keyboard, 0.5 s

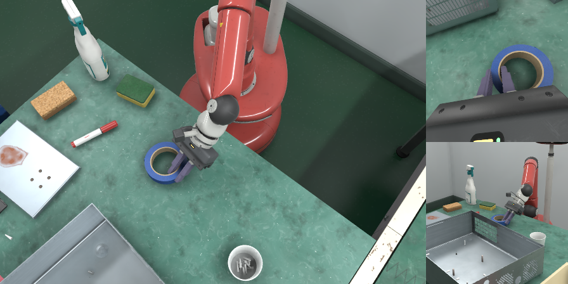R -98 1021 365, -54 69 -48, -66 0 75, 19. Camera 1047, 0 91 41, 100 0 0

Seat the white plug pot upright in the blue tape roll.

> f6 z31
